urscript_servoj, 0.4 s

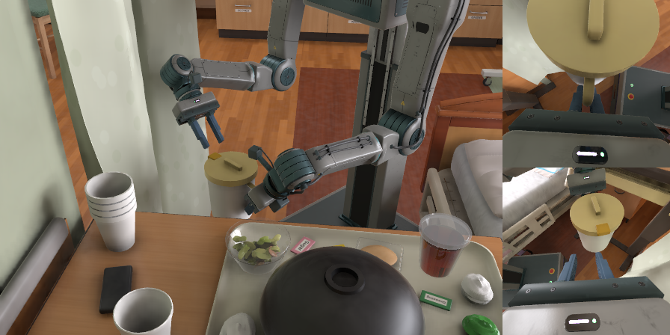R joints 11 -4 98 45 -103 104, 517 -60 825, 0 74 -68, 100 0 0, 35. L joints 10 2 90 37 -93 101, 539 136 737, 8 -58 -81, -99 -12 -1, 12. Torso joints 767. Camera 1139 899 1506, -51 -65 -56, -79 62 -1
servoj([0.1908, -0.0697, 1.7143, 0.7836, -1.8002, 1.8133]) # right
rq_move(173) # right
servoj([0.1779, 0.0360, 1.5631, 0.6532, -1.6300, 1.7648]) # left
rq_move(228) # left
set_torso([0.767])

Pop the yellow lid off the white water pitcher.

servoj([0.1449, -0.0949, 1.4631, 0.5347, -1.5820, 1.6022]) # left
rq_move(255) # left
